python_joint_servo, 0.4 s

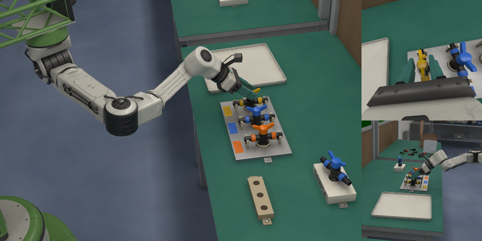R joints 90 85 -95 113 40 -62 -114, 850 -399 881, 65 -38 -66, -51 -86 0, 37. Torso joints 235. Base. Camera -158 -1506 1886, 43 68 -60, 80 -59 -8
arm.servo_j([1.568, 1.481, -1.650, 1.975, 0.693, -1.088, -1.983])
arm.gripper.move(0.037)
torso.move(0.235)
base.move(0.000, 0.000, 0.000)

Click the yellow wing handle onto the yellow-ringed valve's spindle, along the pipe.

arm.servo_j([1.573, 1.518, -1.616, 1.994, 0.742, -1.107, -1.988])
arm.gripper.move(0.060)
